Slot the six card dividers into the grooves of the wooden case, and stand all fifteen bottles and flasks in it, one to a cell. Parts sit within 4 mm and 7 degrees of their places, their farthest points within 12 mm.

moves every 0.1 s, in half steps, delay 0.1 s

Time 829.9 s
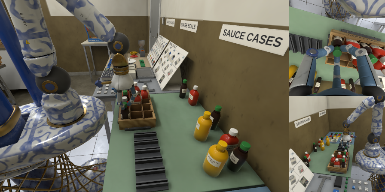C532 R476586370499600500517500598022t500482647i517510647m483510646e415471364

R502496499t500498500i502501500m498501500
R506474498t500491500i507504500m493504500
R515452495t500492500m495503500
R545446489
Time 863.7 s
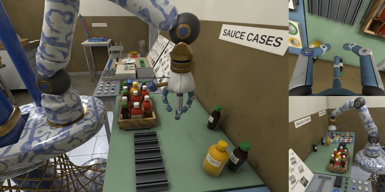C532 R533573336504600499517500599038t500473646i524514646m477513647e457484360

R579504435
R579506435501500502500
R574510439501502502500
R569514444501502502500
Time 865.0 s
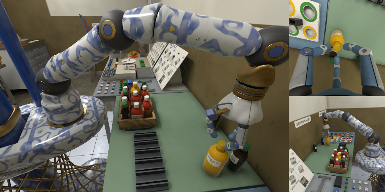C532 R557578316500600500517500598038t500473646i524513646m477513647e482511346

R500528500m504498500
R500520500t500504500i496498500m504498500
R500512500t500504500i496498500m504498500
R500506500t500504500i496498500m504498500
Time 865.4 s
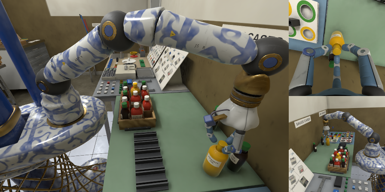C532 R557583316500600500517500599028t500478646i519511647m481511647e482512346

Rt500504500i496498500m504498500
R500500500t500504500i496497500m504497500
Rt500499500i496497500m504497500
Rt500503499i496497498m505497498
Rt500510495i488493493m512493493
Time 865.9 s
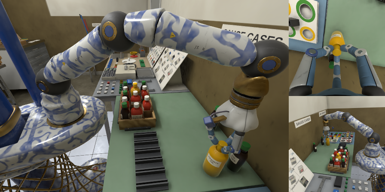C532 R557584316500600500517500599021t500480647i516509647m485508647e482512346

Rt500517492i481490488m519490488
R500498500t500518491i479489487m520489487
R499492502
R489478512t500516492
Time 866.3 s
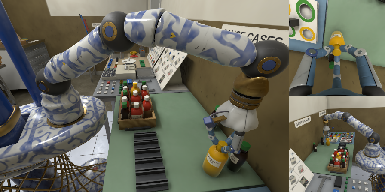C532 R557584316500600500517500598018t500483646i515509646m486508646e482512346

R476462524
R456452542
R442448559
R433448568e434420553
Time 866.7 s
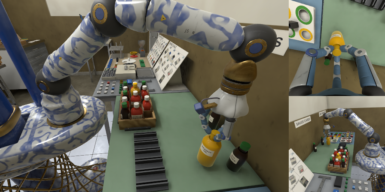C532 R549575324500600500517500598018t500483646i515509646m486508646e473499352

R428450574
R428452574
R427454572
R427456572
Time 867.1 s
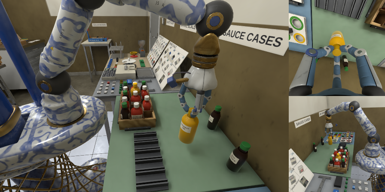C532 R534565339501600500517500598018t500483646i515509646m486508646e457484362

R428456574
R430456573
R428456574
R426458574
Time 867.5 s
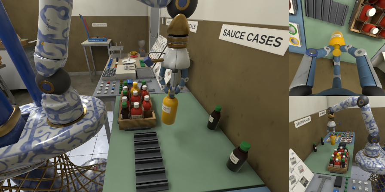C532 R518557355501600500517500599018t500483646i515509646m486508646e439476366

R426458574
R428458574
R428460575501500504500
R427472578i481488487m519488487
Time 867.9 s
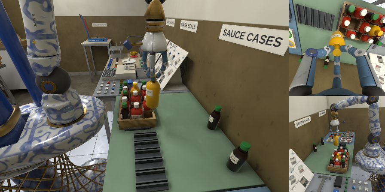C532 R503549370500600499517500598018t500483646i515509646m486508646e423472366

R427490576
R438522564
R451550552
R473556529
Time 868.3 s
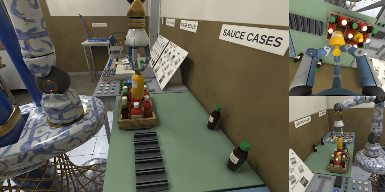C532 R489553384499600499517501598018t500483646i514508646m486508646e413471365

R489546512
R497524503
hold
R500498500
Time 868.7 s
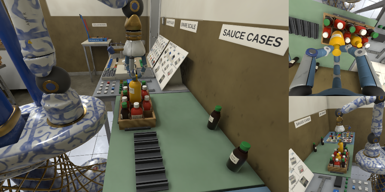C532 R488559386499600500517501599018t500483646i514508646m486508646e414471366

hold
hold
hold
R500514500499500498500
R502530501497500497500
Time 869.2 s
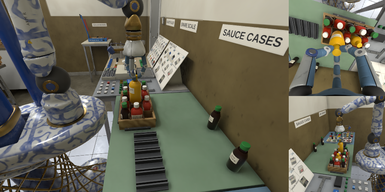C532 R488559385499600500517500599018t500483646i514508646m486508646e414471366

R502536501
R502534499
R500530500
R500528500
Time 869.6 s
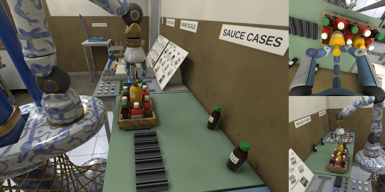C532 R488567385500600498517502598018t500483646i514508646m486508646e417471367

R500532500
R500542500
R500546500
R500546500i482488488m518487487
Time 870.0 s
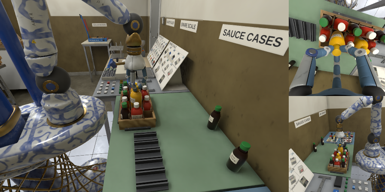C532 R488576386500600498517502598018t500483646i514508646m486508646e421472368

R500534500
R499520498
R500508500
hold
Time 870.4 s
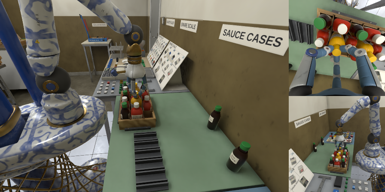C532 R488582385500600498517501598018t500482646i514508646m486507646e424472369

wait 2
R500500500t500509496i490493495m510494495
R500502500t500499500i499500500m501500500
Ri501500500m499500500
Rt500498500i501501500m499500500
Rt500498500i502501500m498501500
R499496498t500498500
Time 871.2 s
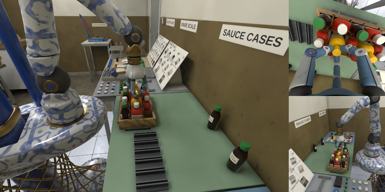C532 R488583386500600498517501598022t500480646i516509646m484509647e425472369

R503474495500502500500t500493500i507504500m493504500
R512452490499504498500t500494500
R539448470499508496500
R566458449498512494500
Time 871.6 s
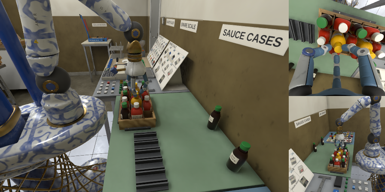C532 R490576384502600498519501598035t500474646i522513646m478512647e422472368

R583474436498516494500m499501500
R588486432498518492500
R590496430500518492500
R590500430500518492500
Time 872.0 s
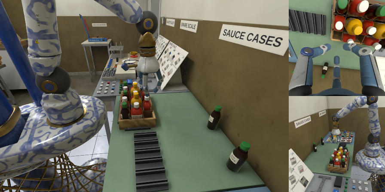C532 R508571371505600497531501595038t500473646i523514646m477513647e433474368

R590504430499518490500
R590506432499518490500
R588508432499518490500
R590510432499518490500
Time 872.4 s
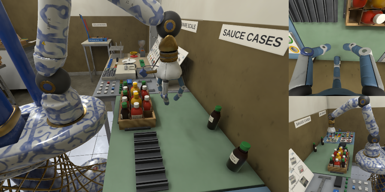C532 R527572356510599496543499590038t500473646i523514646m477513647e448479367

R590512432499518490500
R588512432501518489500
R588512432501518489500
R588514432501516489500
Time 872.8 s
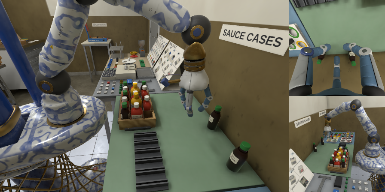C532 R546574341515599495554496584038t500473646i523514646m477513647e463488363

R589516434501516489500
R589516434501518489500
R587518435501518489500
R580522439501516489500
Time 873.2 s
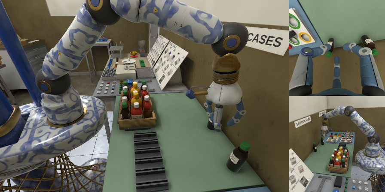C532 R565577327520598494564491576038t500473646i523514646m477513647e478503355

R562524455502512491500
R541522471500508494500
R521514487
hold
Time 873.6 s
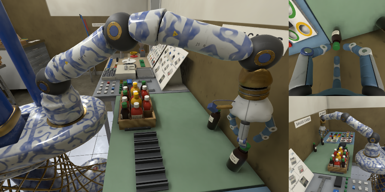C532 R576582318524597493569488571038t500473646i523514646m477513647e485515350

hold
hold
hold
R502512499t500502500i498499500m503499500
